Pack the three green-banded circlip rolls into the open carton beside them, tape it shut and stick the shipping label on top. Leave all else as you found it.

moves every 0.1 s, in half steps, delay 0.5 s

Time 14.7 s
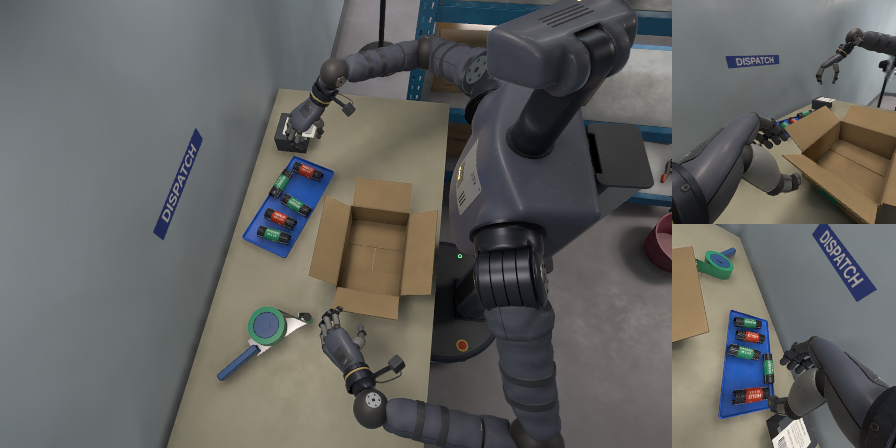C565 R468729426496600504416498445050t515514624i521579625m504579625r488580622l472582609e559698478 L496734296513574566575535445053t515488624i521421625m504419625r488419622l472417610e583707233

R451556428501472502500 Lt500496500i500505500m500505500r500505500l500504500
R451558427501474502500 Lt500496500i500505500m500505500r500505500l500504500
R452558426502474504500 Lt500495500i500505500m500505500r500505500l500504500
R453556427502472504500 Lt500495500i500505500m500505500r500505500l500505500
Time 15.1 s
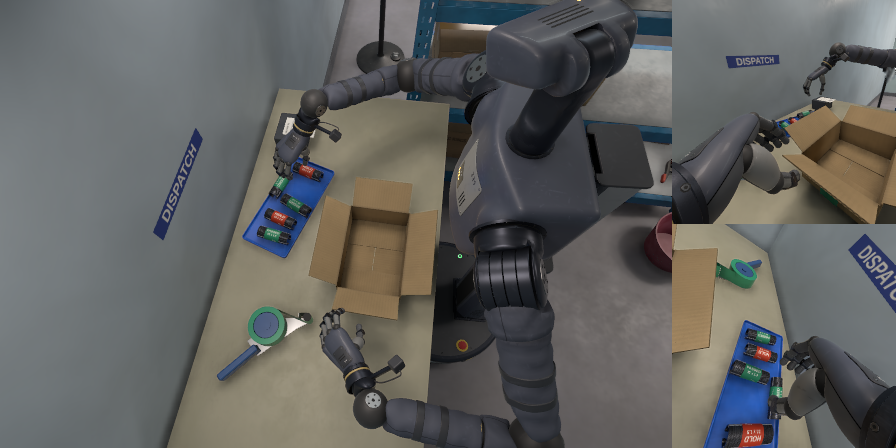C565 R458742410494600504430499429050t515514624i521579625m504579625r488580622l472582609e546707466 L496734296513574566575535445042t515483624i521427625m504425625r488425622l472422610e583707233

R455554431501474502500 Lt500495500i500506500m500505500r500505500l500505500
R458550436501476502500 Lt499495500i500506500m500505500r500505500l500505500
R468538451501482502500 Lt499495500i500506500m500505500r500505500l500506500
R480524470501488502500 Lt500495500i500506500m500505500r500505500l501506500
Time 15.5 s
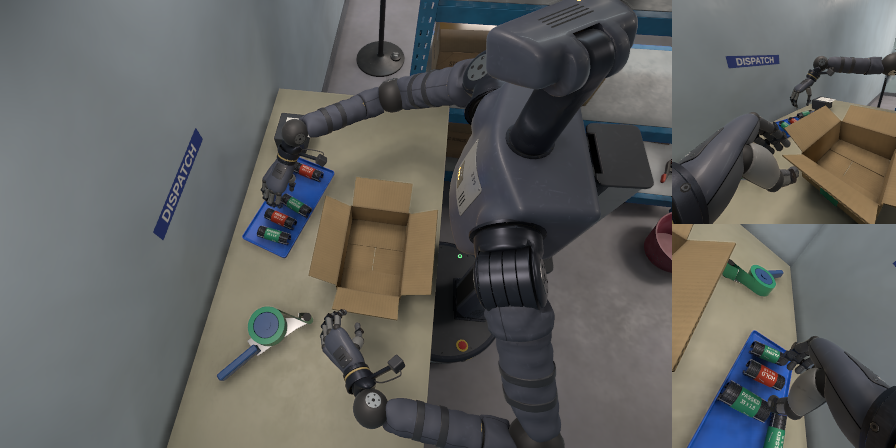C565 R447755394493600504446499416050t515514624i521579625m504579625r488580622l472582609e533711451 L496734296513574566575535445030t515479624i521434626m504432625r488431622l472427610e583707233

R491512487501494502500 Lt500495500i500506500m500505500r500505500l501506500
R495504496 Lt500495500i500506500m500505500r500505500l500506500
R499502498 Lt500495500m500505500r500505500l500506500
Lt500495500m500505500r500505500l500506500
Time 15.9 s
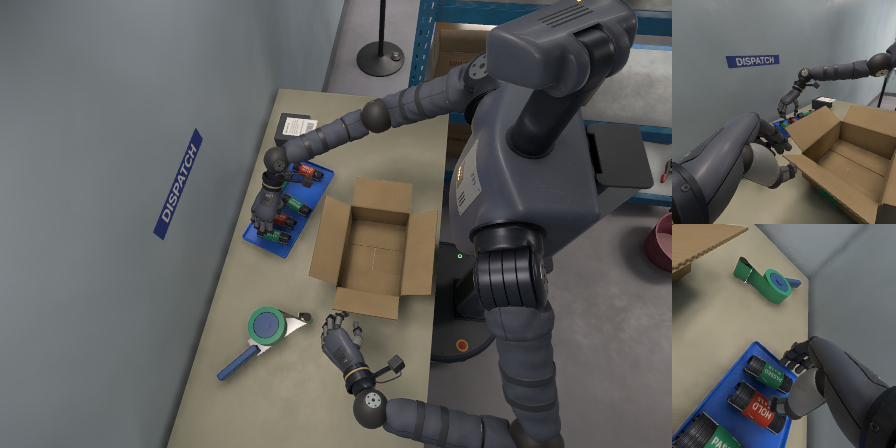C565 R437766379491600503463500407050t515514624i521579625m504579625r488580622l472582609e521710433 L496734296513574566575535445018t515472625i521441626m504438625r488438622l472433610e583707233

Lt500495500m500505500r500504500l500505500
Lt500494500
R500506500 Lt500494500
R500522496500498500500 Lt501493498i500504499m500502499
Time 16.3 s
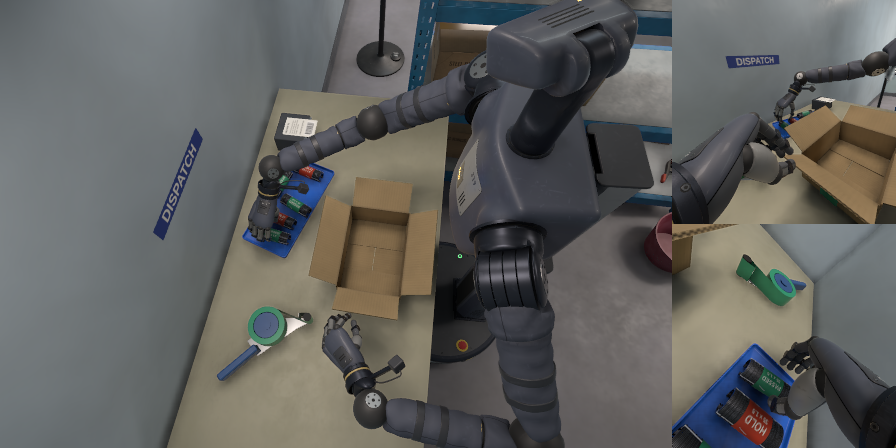C565 R435769376490599504467500406050t515514624i521579625m504579625r488580622l472582609e517708426 L496734296513574566575535445005t515466625i521447626m504444626r488444622l472441610e583707233

R500536491 Lt501487495i500508497m500503498
R501540493 Lt501490495i499507497
R500536496 Lt501493497i499505498m500501499
R499528498 Lt501497499i499503499
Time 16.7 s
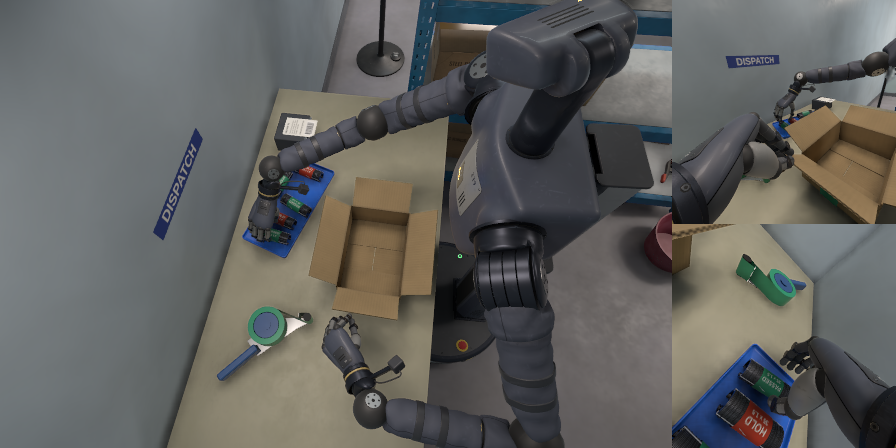C565 R435769376490599504467500406050t515514624i521579625m504579625r488580622l472582609e517708426 L496734296513574566575535445000t515461625i521449626m504450626r488449622l472447610e583707233

R499520498 Lt500498499i500503499
Li500503499
hold
hold
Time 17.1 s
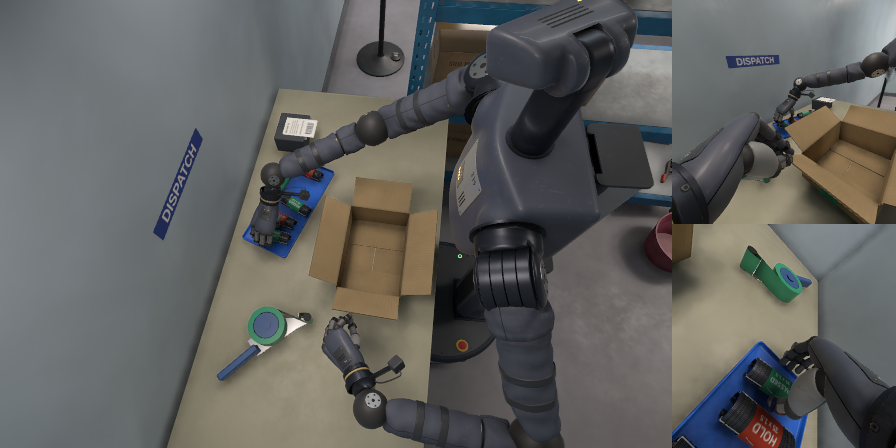C565 R435776374490599504468500405050t515514624i521579625m504579625r488580622l472582609e517709422 L496734296513574566575535445000t515458624i521449626m504451625r488449622l472447610e583707233

hold
Rt500505500i500495500m500496500r500495500l500494500
hold
Rt500505500i500495500m500496500r500495500l500495500 Lt501496499
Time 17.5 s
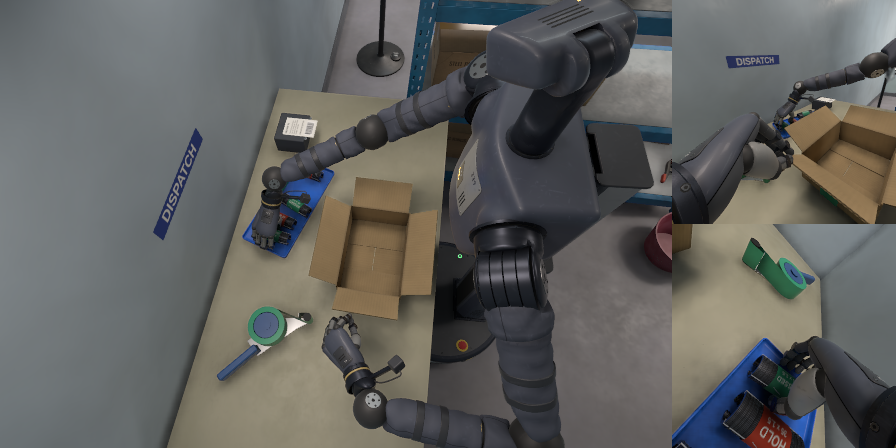C565 R435780374490599503468500405050t515514624i521579625m504579625r488580622l472582609e516709418 L496734296513574566575535445000t515459624i521449626m504451624r488449622l472447610e583707233

Rt500499500i500496500m500496500r500495500l500495500
Ri500496500m500496500r500495500l500495500
Ri500496500m500496500r500495500l500495500
Ri500496500m500496500r500495500l500495500
Ri500496500m500496500r500495500l500495500
Ri500496500m500496500r500495500l500495500
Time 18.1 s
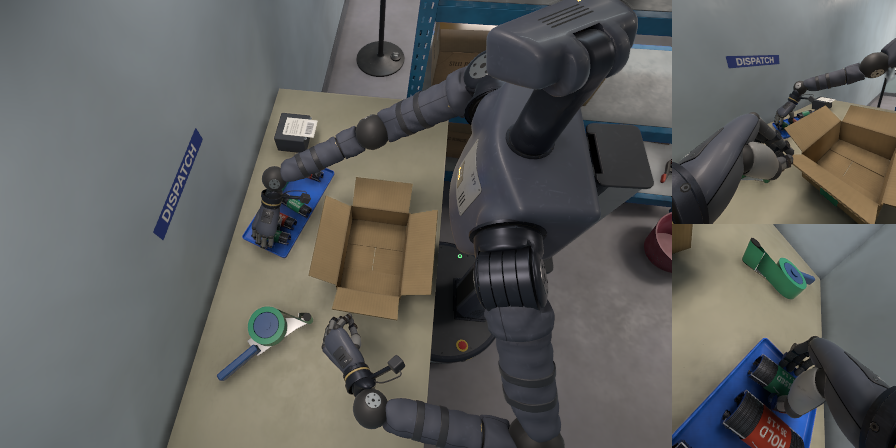C565 R435780374490599504468500405042t515518624i521574625m504575625r488575622l472576609e516709418 L496734296513574566575535445000t515459624i521449626m504451624r488449622l472447610e583707233

R501500502i500495500m500496500r500499500l500495500
Ri500501500m500496500l500495500
Rm500496500l500495500
Rt501512499i500494499m500499500r500498499l501500500
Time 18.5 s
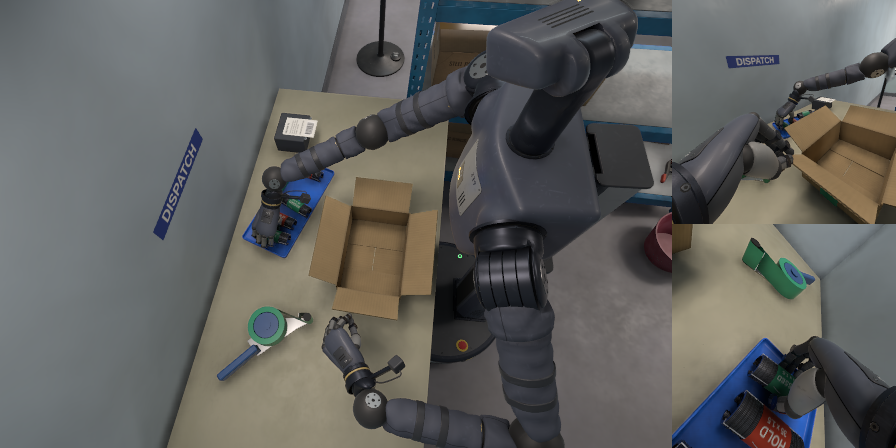C565 R435780374490599504468500405038t515516624i521569625m504570625r488569622l472570609e516709418 L496734296513574566575535445000t515459624i521449626m504451624r488449622l472447610e583707233

Rt502527494i500486496m500496498r500496499
Rt503540487i499480493m500492496r500495499l500502500
Rt503540487i499480493m500490496
R499494498t503540486i499477492m501488496r501495498l500498500
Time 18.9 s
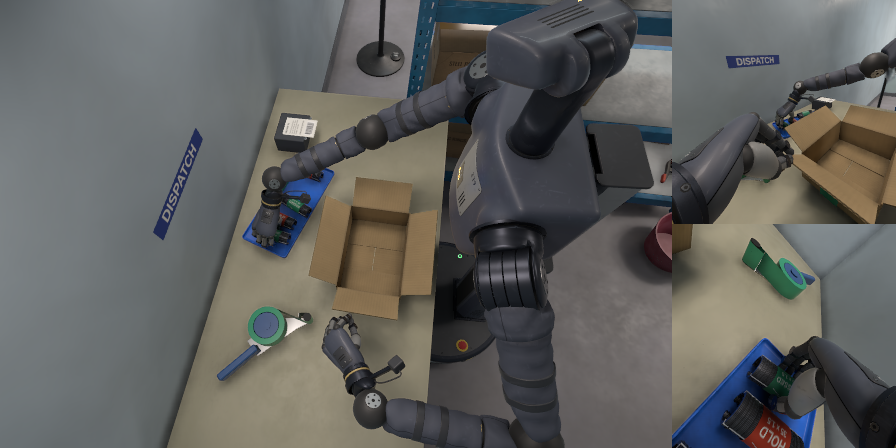C565 R435780374490599504468500405035t515516624i521566625m504566625r488566622l472563609e517709418 L496734296513574566575535445000t515459624i521449626m504451624r488449622l472447610e583707233

R499476498m501488496r501494498
R504450498
R512422494r500495499
R528412488500498500500
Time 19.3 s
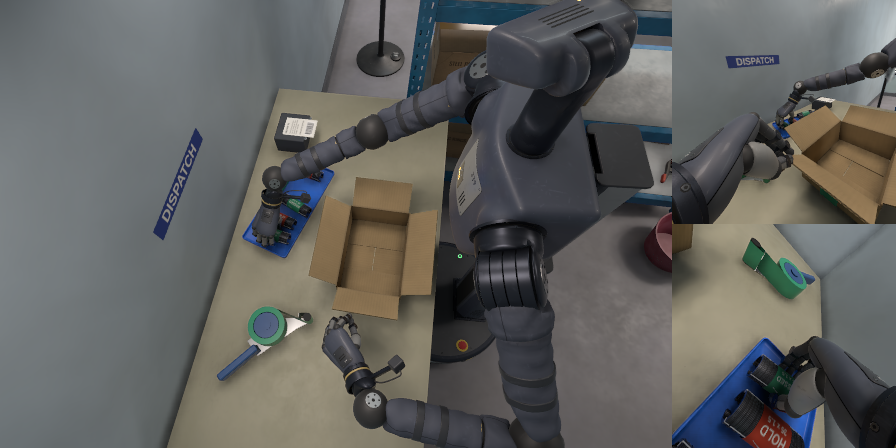C565 R435780374490599504468500405031t515519624i521565625m504565625r487565622l473563609e517709419 L496734296513574566575535445000t515459624i521449626m504451624r488449622l472447610e583707233

R544412480e514498553
R556416473500496500500
R561418470
R563418469499496498500
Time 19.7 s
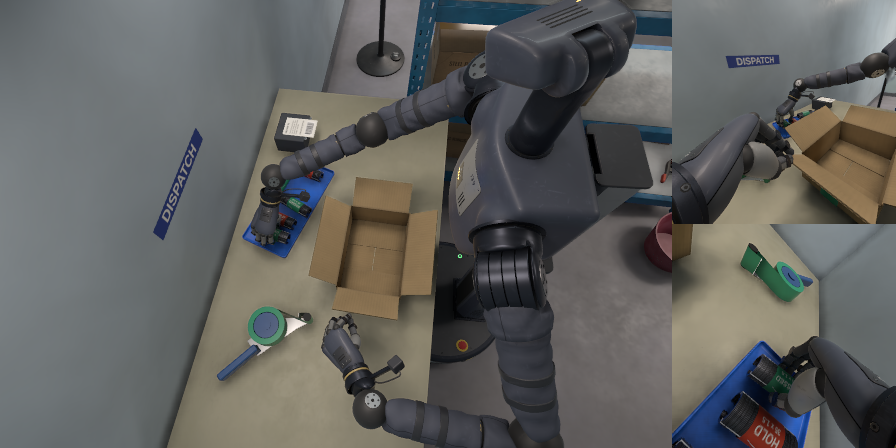C565 R435775374490599504468500405031t516520624i521565626m504565625r488565621l473561609e517709422 L496734296513574566575535445000t515459624i521449626m504451624r488449622l472447610e583707233

R563418469
R567422468500496500500
R574438464500496500500
R583460459500496500500
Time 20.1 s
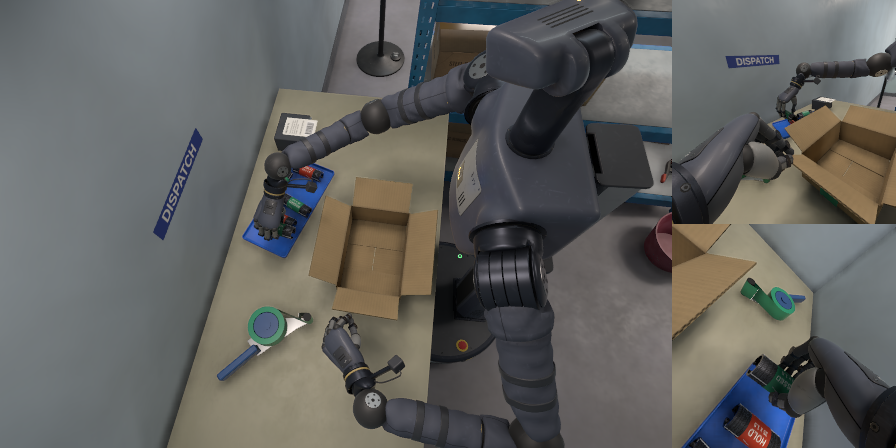C565 R444757370490599504469500405030t516520624i521565626m504565625r487565622l473561609e521710433 L496734296513574566575535445000t515459624i521449626m504451624r488449622l472447610e583707233

R590484456500494500500
R593504454499494498500
R594516456499494498500
R592524456
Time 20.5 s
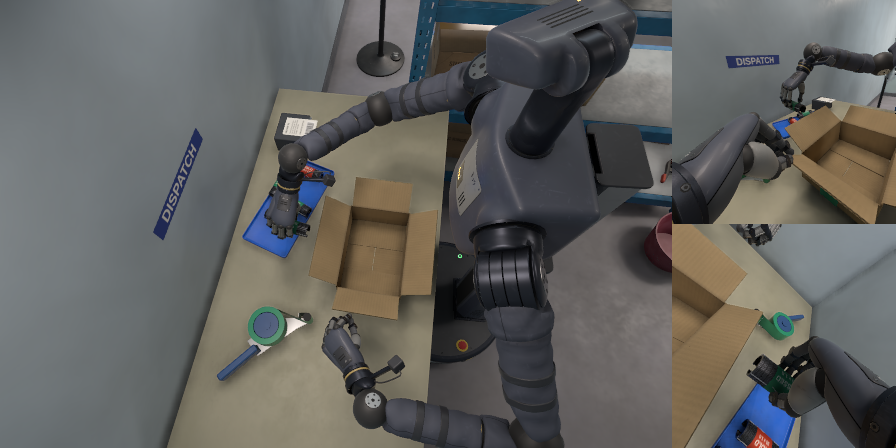C565 R458740364490599503471500404030t516520624i521565626m504565625r487565622l473561609e523709439 L496734296513574566575535445000t515459624i521449626m504451624r488449622l472447610e583707233

R589534458500496500500
R584542458500494500500
R581544460
R575540466499496498500
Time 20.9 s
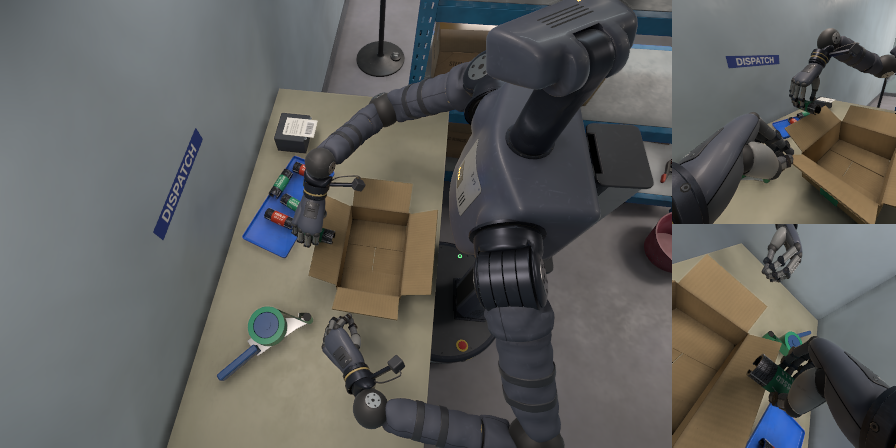C565 R477736354490599503475500403030t516520624i521565626m504565625r487565622l473561609e526713439 L496734296513574566575535445000t515459624i521449626m504451624r488449622l472447610e583707233

R556530473
R536520483500498500500t501539485m500488495r501494498
R520510492
R509504495
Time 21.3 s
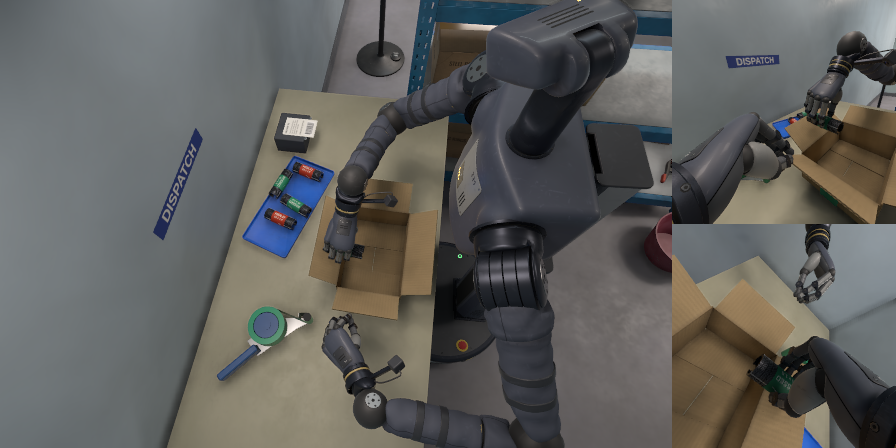C565 R497743345490599502478500402030t516520624i521565626m504565625r487565622l473561609e533720437 L496734296513574566575535445000t515459624i521449626m504451624r488449622l472447610e583707233

hold
hold
R499518503
R500540504500498500500
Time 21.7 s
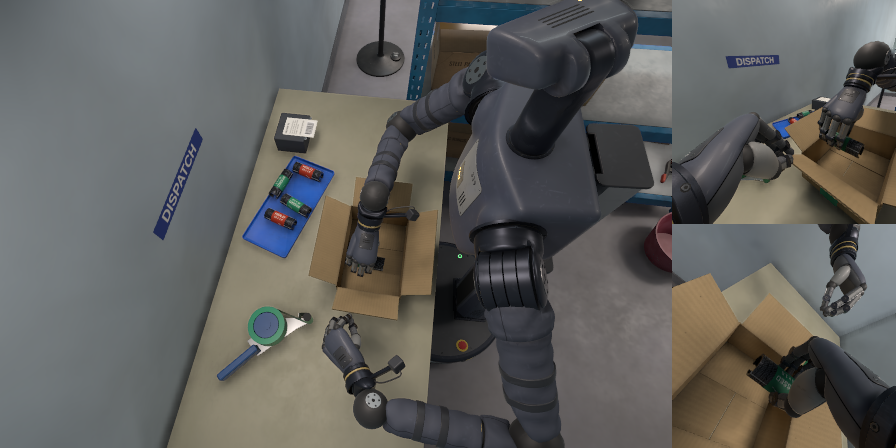C565 R509751339490599502480500402030t516520624i521566626m504565625r488565622l473561609e540725434 L496734296513574566575535445000t515459624i521449626m504451624r488449622l472447610e583707233

R500566504
R498580501
R500582500
R500570500
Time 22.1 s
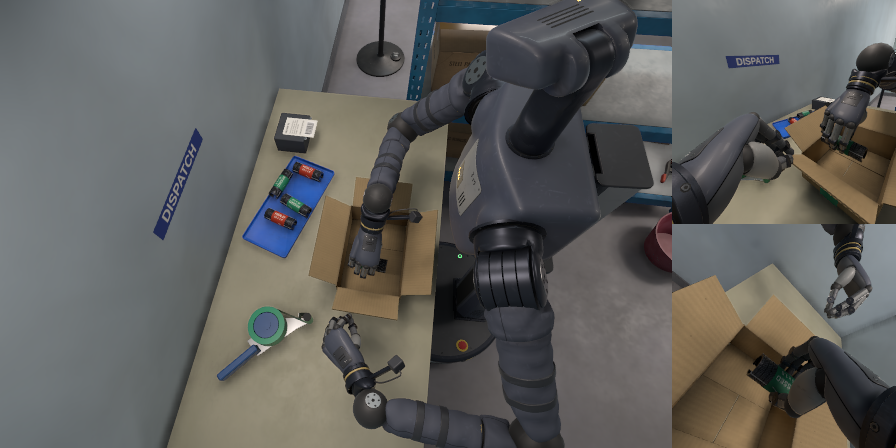C565 R510751338490599502480500402030t516520624i521566626m504565625r488565622l473561609e540726434 L496734296513574566575535445000t515459624i521449626m504451624r488449622l472447610e583707233

R503552501
R501534502
R500518500
R500506500
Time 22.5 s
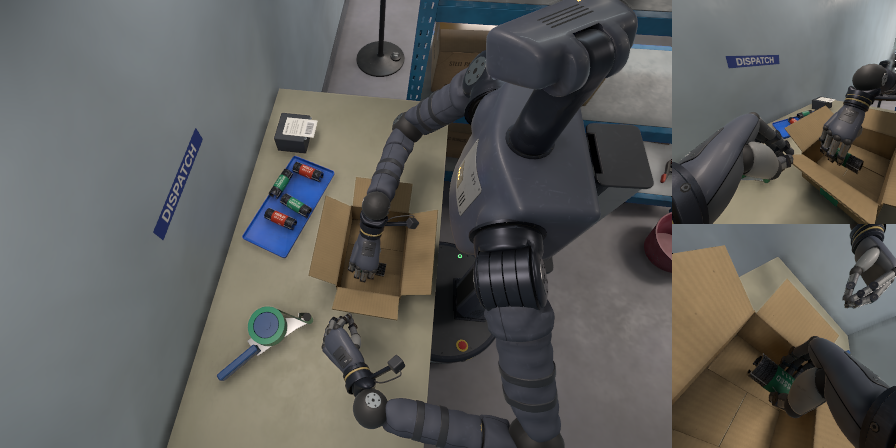C565 R510765339490600502481500402030t516520624i521566626m504565625r488565622l473561609e545728435 L496734296513574566575535445000t515459624i521449626m504451624r488449622l472447610e583707233

R502500499
hold
R500498500
hold
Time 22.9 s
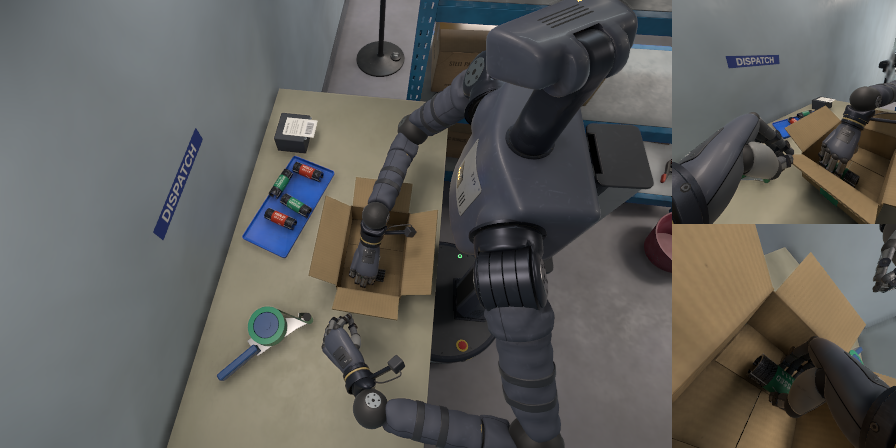C565 R510778339490599502481500402030t516520624i521566626m504565625r488565622l473561609e548730435 L496734296513574566575535445000t515459624i521449626m504451624r488449622l472447610e583707233

R500498500501500502500t499530492i499482494m501491496r500496499
R500498500500500504500t500511498i500494498m500497499r500499500
R502498499501500506500t500499500i500501500m500501500r500501500l500501500
R503498501503500510500t500499500i500502500m500502500r500502500l500503500
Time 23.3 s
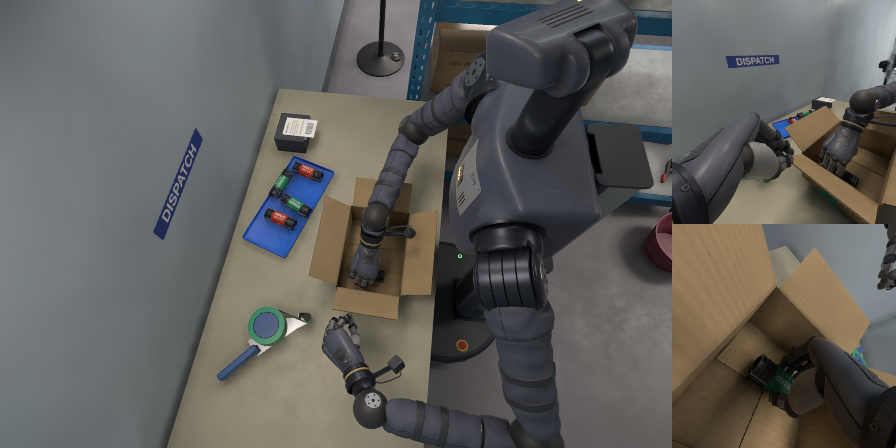C565 R510779339490599502481500402030t516520624i521566626m504565625r488565622l473561609e549730435 L496734296513574566575535445000t515459624i521449626m504451624r488449622l472447610e583707233

R503498501503500510500t500498500i500503500m500503500r500503500l500504500
R503498501502500508500t500497499i500504500m500504500r500504500l500505500
R502496499501500506500t500492499i500512500m500512500r500511500l499517500
R500484500499500498500t500496500r500511500l500515500
R498464501499500489500t499499501r500509499l500512500
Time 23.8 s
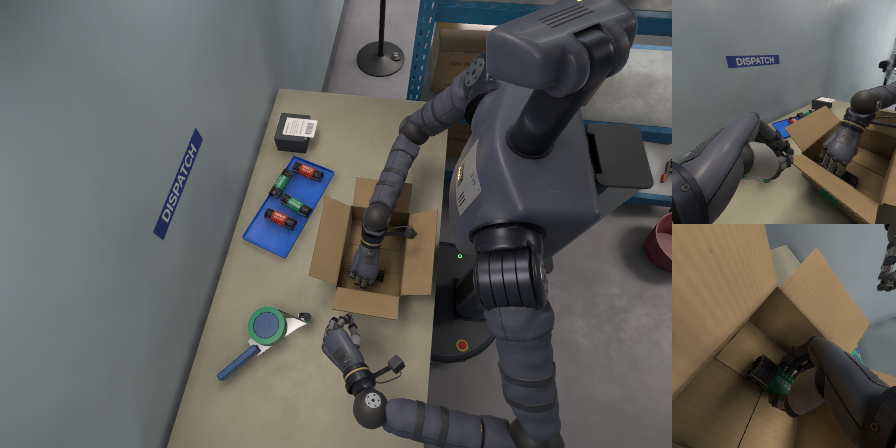C565 R510779339487599502481500402033t516518625i522566626m504566625r488565622l473561609e549730435 L496734296513574566575535445000t515459624i521449626m504451624r488449622l472447610e583707233

R498440501498500488500t499502501
R496420502499500489500t500502500i499500500
R493408508499502494500
R486404516499504498500t500501500
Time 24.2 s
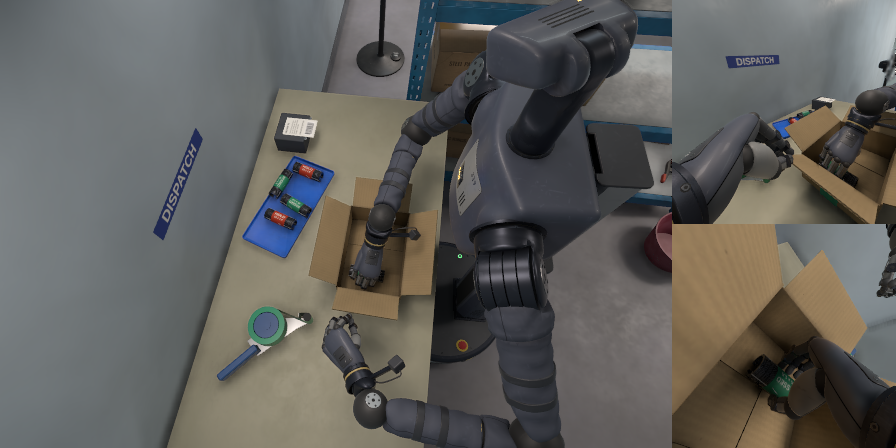C565 R510778339481598504481500402044t516514624i522573626m504572626r488571622l472570610e551731434 L496734296513574566575535445000t515459624i521449626m504451624r488449622l472447610e583707233

R467422537502506504500
R448446556503510505500
R437464569504512507500
R434470573504514507500
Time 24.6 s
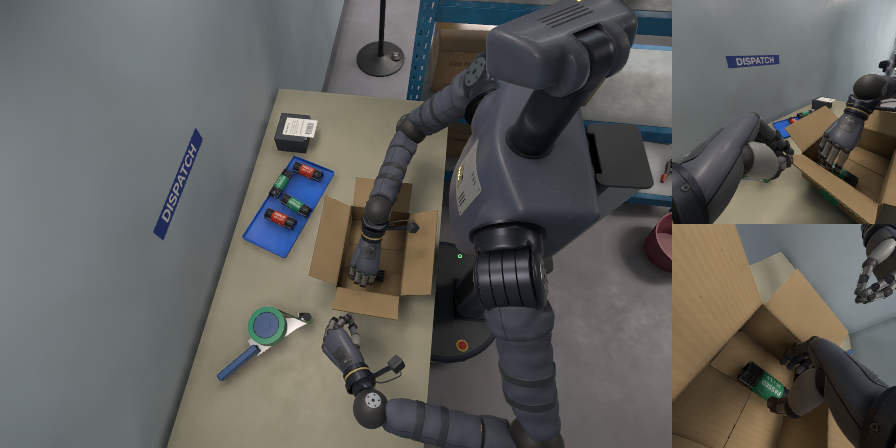C565 R510766339489599502481500402052t515513625i521580626m504580626r488580621l472582609e546728435 L496734296513574566575535445000t515459624i521449626m504451624r488449622l472447610e583707233

R433474575504514507500
R432476574504514507500
R432474574505514509500
R434478573505514509500
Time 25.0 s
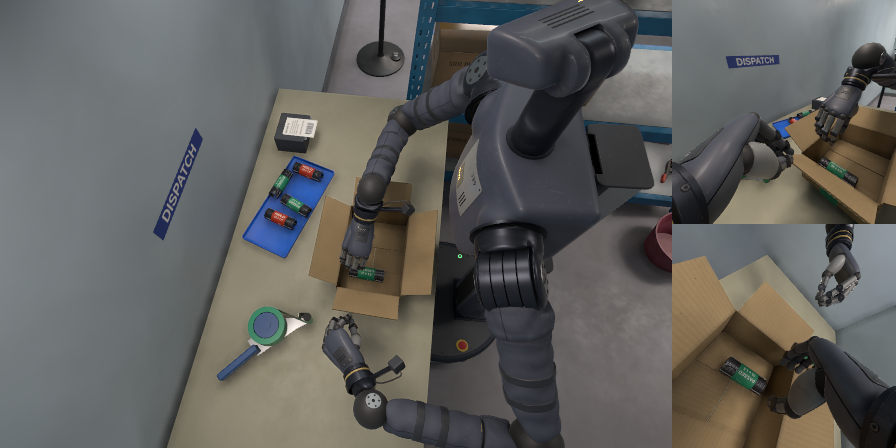C565 R503749346487599503476500403051t515514625i521580626m504580625r488580621l472582609e540723440 L496734296513574566575535445000t515459624i521449626m504451624r488449622l472447610e583707233

R434498573504514507500
R437520569502512508500
R441544564502512508500
R447562559504512507500
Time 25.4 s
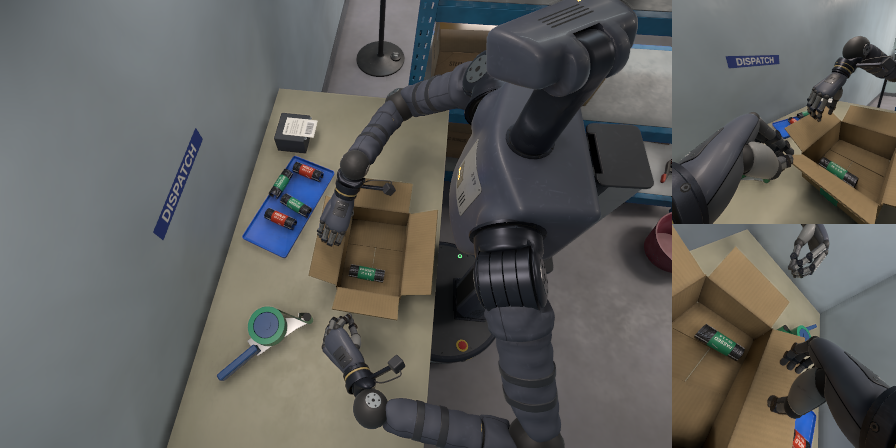C565 R488743363482598508466501406051t515514625i521580626m504580625r488580621l472582609e539717449 L496734296513574566575535445000t515459624i521449626m504451624r488449622l472447610e583707233

R450570555504510507500
R450570555503510505500
R450568555503510505500
R453564552502510508500
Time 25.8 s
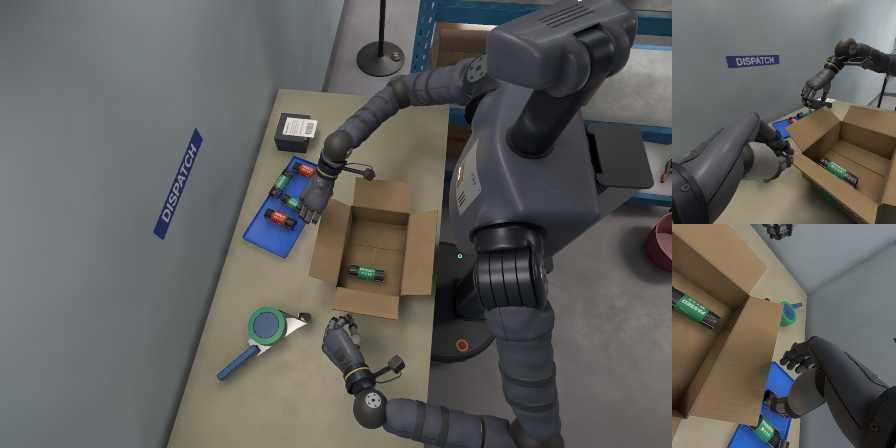C565 R473742379477597512457501410051t515514625i521580626m504580625r488580621l472582609e540712457 L496734296513574566575535445000t515459624i521449626m504451624r488449622l472447610e583707233

R464550539501508506500
R477532525502504504500
R487516514501502502500
R495508507501502502500
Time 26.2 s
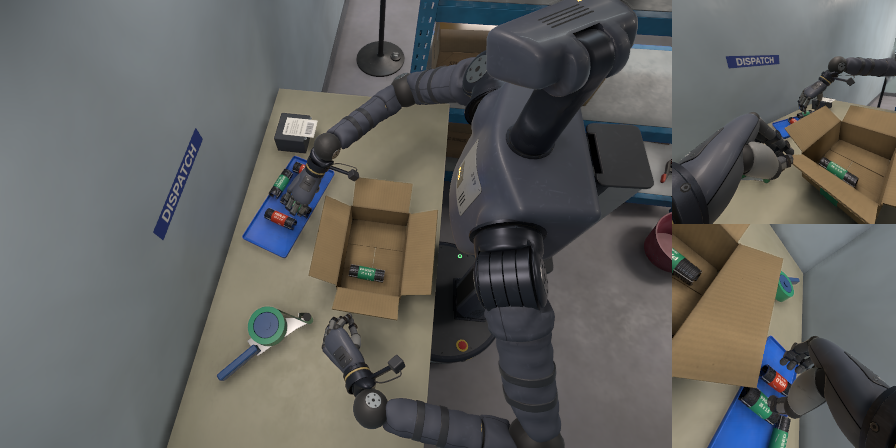C565 R462757391475595516449501414051t515514625i521580626m504580625r488580621l472582610e543713458 L496734296513574566575535445000t515459624i521449626m504451624r488449622l472447610e583707233

hold
hold
R500500500
hold
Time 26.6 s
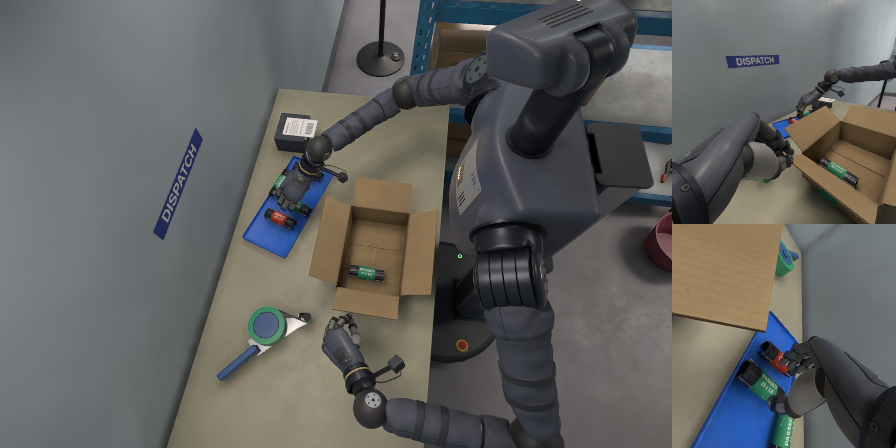C565 R453768400472594519445500417051t515514625i521580626m504580625r488580621l472582610e544715457 L496734296513574566575535445000t515459624i521449626m504451624r488449622l472447610e583707233

R500502500
R501512502500502500500
R502526504500504500500
R502536504
R501538502
R500534500
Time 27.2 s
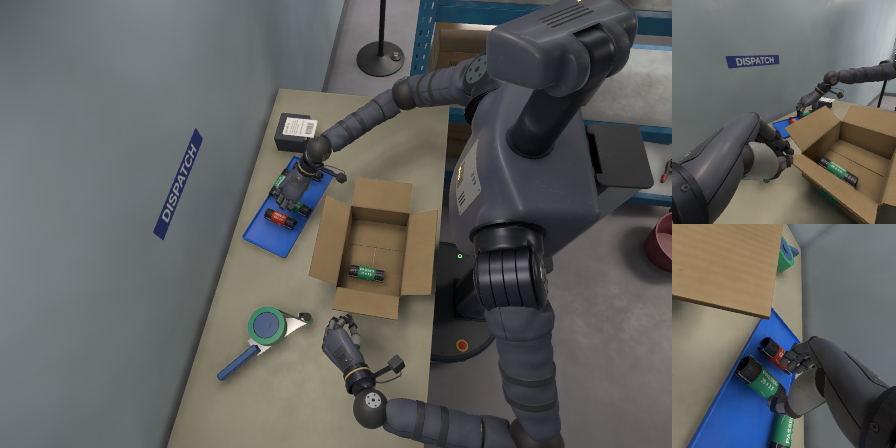C565 R453769401472594519444500417051t515514625i521580626m504580625r488580621l472582610e544715456 L496734296513574566575535445000t515459624i521449626m504451624r488449622l472447610e583707233

R502526499
R502516499
R500508500
hold
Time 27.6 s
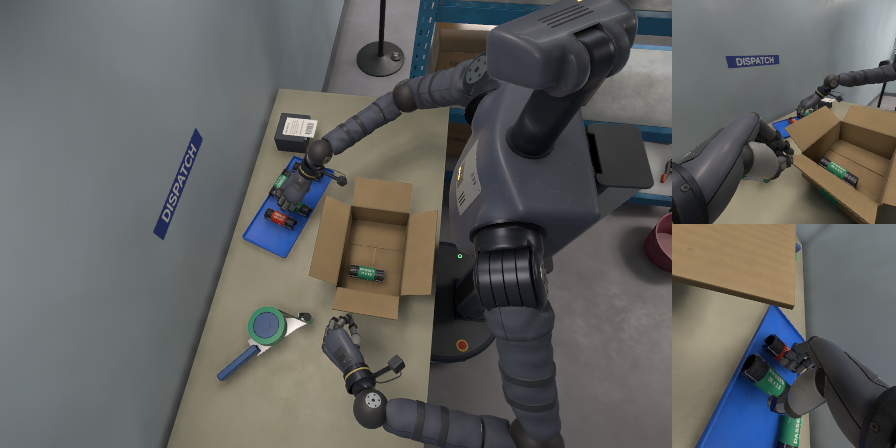C565 R453774402472594520442500418051t515514625i521580626m504580626r488580621l472582610e545717455 L496734296513574566575535445000t515459624i521449626m504451624r488449622l472447610e583707233

hold
hold
Rt500505500i500494500m500495500r500495500l500496500
hold
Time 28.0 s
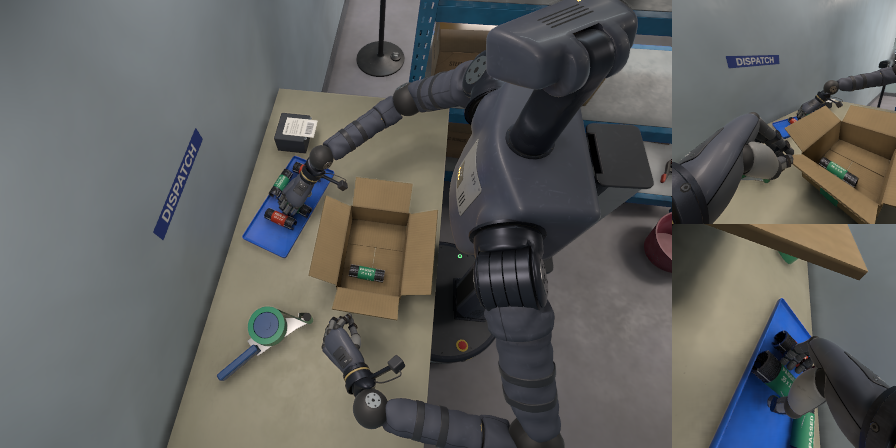C565 R453780402472594520443500418051t515514625i521580626m504580625r488580621l472582610e545718453 L496734296513574566575535445000t515459624i521449626m504451624r488449622l472447610e583707233

Rt500505500i500494500m500495500r500495500l500496500
Rt500505500i500493500m500495500r500496500l500496500
Rt500505500i500493500m500495500r500496500l500496500
Rt500505500i500498500m500495500r500496500l501496500
Rt500502500i500499499m500499500r500496500l501496500
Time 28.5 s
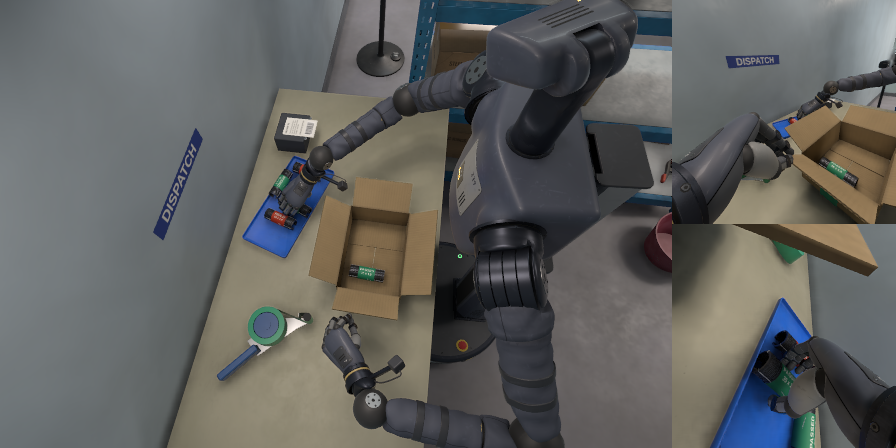C565 R453780402472594520443500418045t515516625i521576626m504577626r488578621l472580610e545718453 L496734296513574566575535445000t515459624i521449626m504451624r488449622l472447610e583707233

Rt501515496i500489497m500496498r500492500l500492500
Rt502529491i500480495m500492497
Rt504538484i499475492m500488496r500493499
R500488500
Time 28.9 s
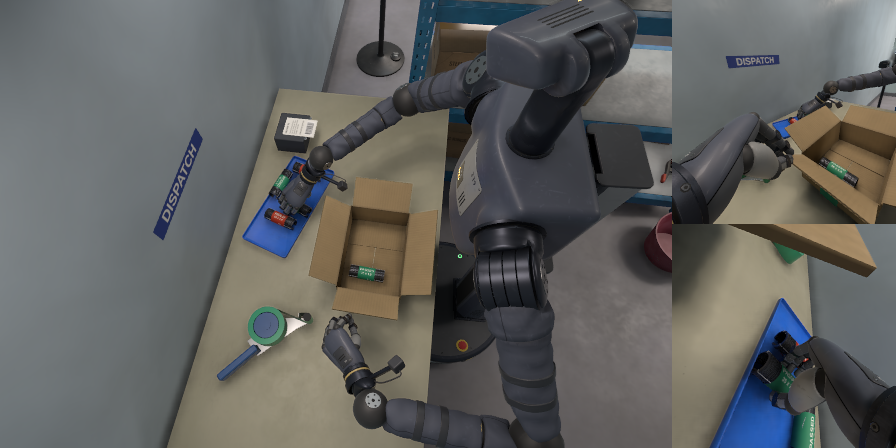C565 R453780402472594520443500418035t515521625i521571626m504572626r488572621l472575609e545718453 L496734296513574566575535445000t515459624i521449626m504451624r488449622l472447610e583707233

R502468499t504538484i499475491m500488496l500498500
R503438496
R508416494500498500500t502537484m501489496
R516400487
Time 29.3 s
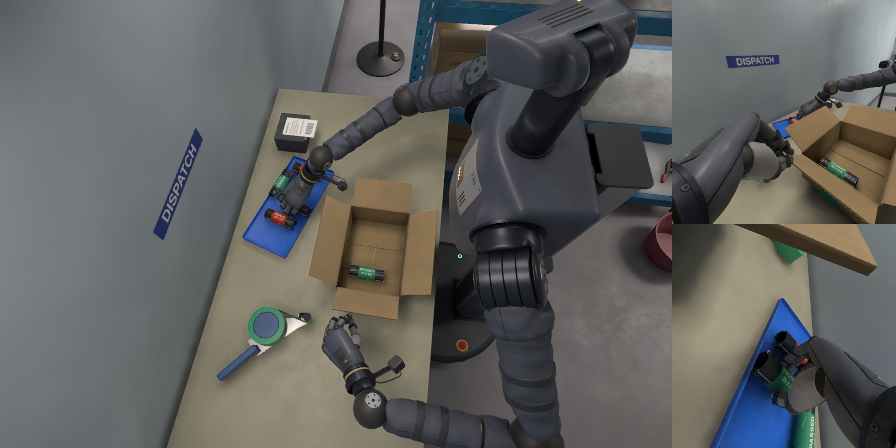C565 R453780402472594520443500418031t515524624i521570626m504571625r488567622l472567610e545718453 L496734296513574566575535445000t515459624i521449626m504451624r488449622l472447610e583707233

R522394482499496498500
R525396478499494498500
R528396476499494498500t500537484
R535400473499494498500
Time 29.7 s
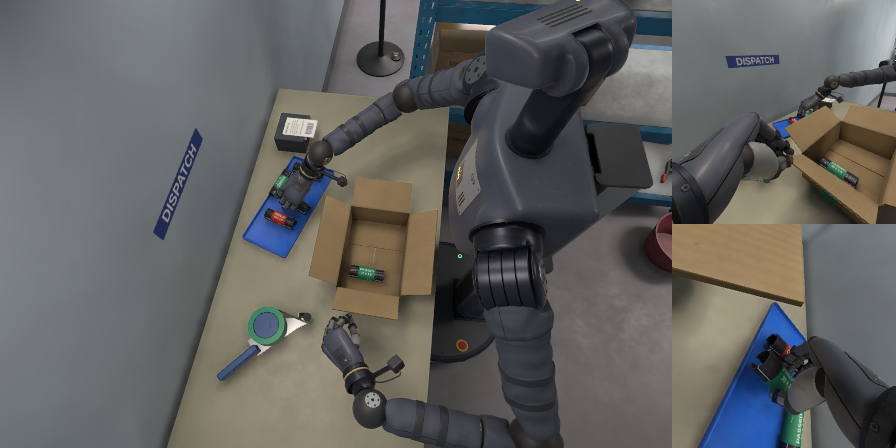C565 R453771402472594520443500418030t517525624i520570626m503570625r487565621l472565610e545717455 L496734296513574566575535445000t515459624i521449626m504451624r488449622l472447610e583707233

R546408463499492498500
R558430452499488498500
R572460442499484498500
R581488435498484496500
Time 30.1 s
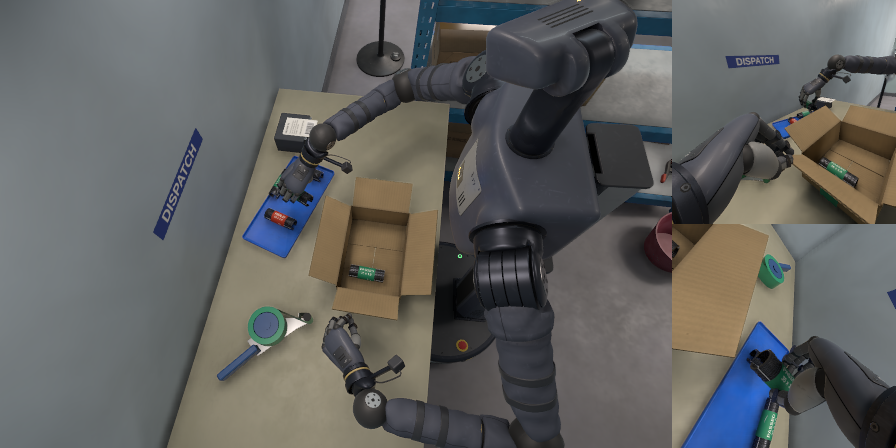C565 R458749398472594519446500416030t517525624i520570626m504570625r487565621l472565610e544711460 L496734296513574566575535445000t515459624i521449626m504451624r488449622l472447610e583707233

R583510434498484496500
R581526435498484496500
R580534438499484498500
R580538438499484498500t500537485r501495498
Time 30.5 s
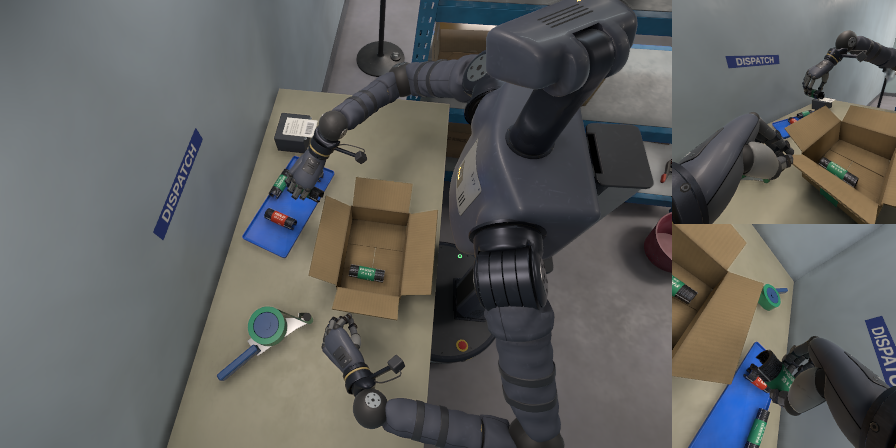C565 R469732389471594516452500412030t517524624i520570626m504570625r487566621l472565610e541707462 L496734296513574566575535445000t515459624i521449626m504451624r488449622l472447610e583707233

R579542439498484496500
R575544441498484496500
R572546442498484496500
R563540452499486498500
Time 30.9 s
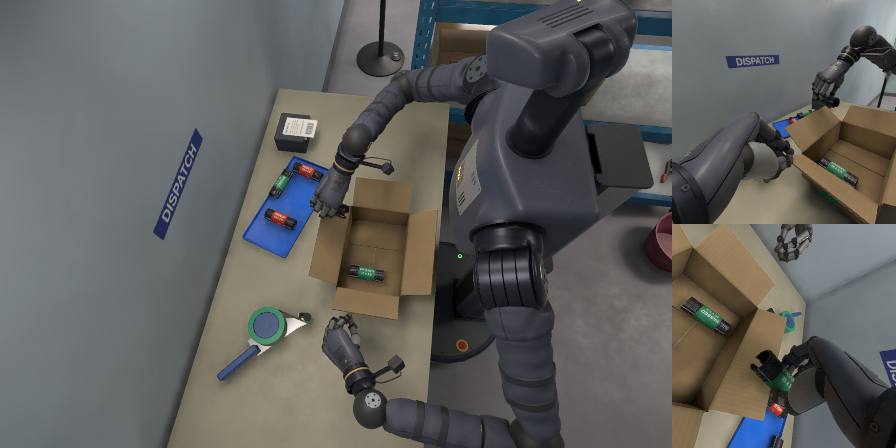C565 R487736374472595512463500407030t517524624i520570626m504570625r487566621l472565610e543712459 L496734296513574566575535445000t515459624i521449626m504451624r488449622l472447610e583707233

R545528465499490498500
R527516479
R513508491500498500500t499537485i500475492r500496499
R506502495
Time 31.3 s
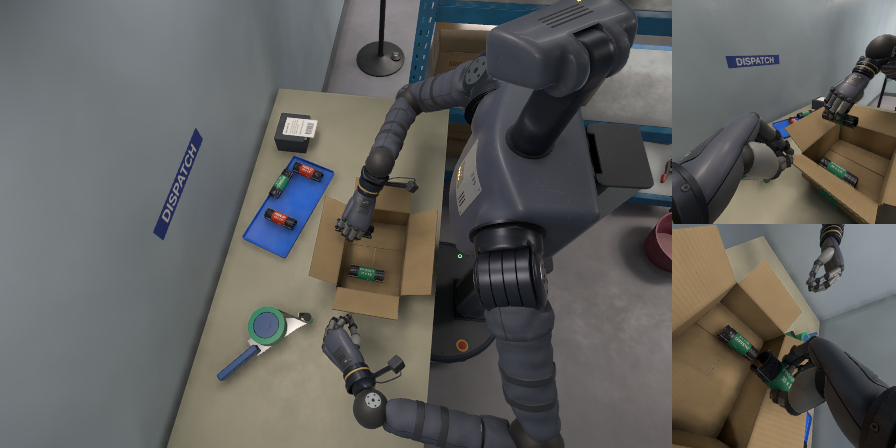C565 R504745361472596507475500403030t516524624i520570626m504570625r488566621l472565610e547719454 L496734296513574566575535445000t515459624i521449626m504451624r488449622l472447610e583707233

hold
hold
hold
R501516502r501494498
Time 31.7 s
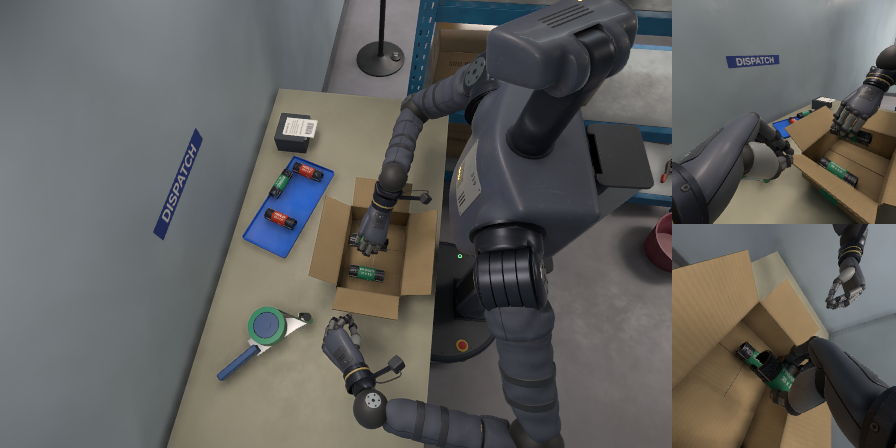C565 R513752354473596505481500402030t516524624i520570626m504570625r488566621l472565610e551724449 L496734296513574566575535445000t515459624i521449626m504451624r488449622l472447610e583707233

R500540500
R500566500
R500582500
R503582501
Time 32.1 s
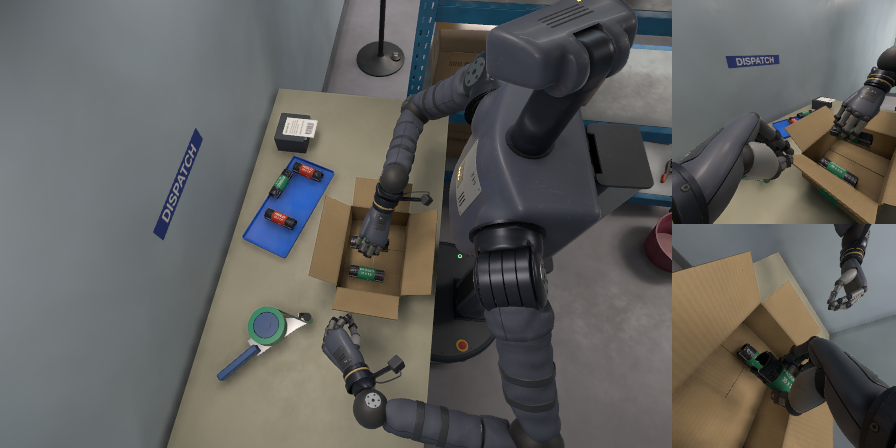C565 R513752354473596505481500402031t514524624i521570626m504570625r487567622l472565610e551725448 L496734296513574566575535445000t515459624i521449626m504451624r488449622l472447610e583707233

R503570501
R500552500
R500534500
R500518500
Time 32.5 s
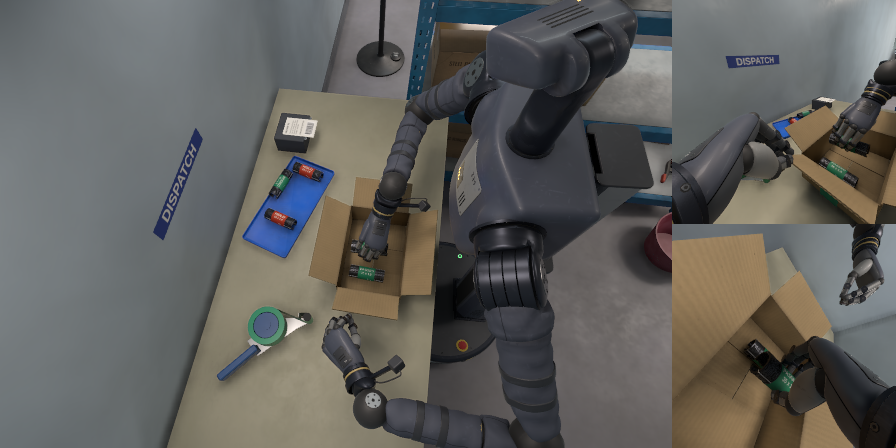C565 R513763354473596505481500402031t514524624i521569626m504570625r488567622l472565610e554726449 L496734296513574566575535445000t515459624i521449626m504451624r488449622l472447610e583707233

R502508499
Rt502538485
hold
hold
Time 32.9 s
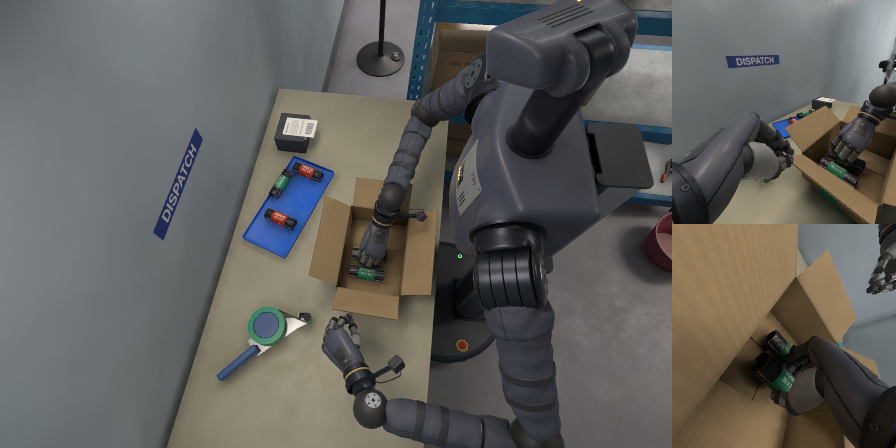C565 R513777354473596505481500402031t514524624i521569626m504570625r488567622l472565610e559728448 L496734296513574566575535445000t515459624i521449626m504451624r488449622l472447610e583707233

R500500500502500504500t501520494i500488497m500494498r500497499
R502500499501500506500t500501500i500500501m500500501r500500501
R502498499502500508500t500499500i500502500m500502500r500502500l500502500
R503496501503500510500t499498500i500503500m500503500r500503500l500503500
R502496499503500510500t499498499i500503499m500504499r500504500l500505500
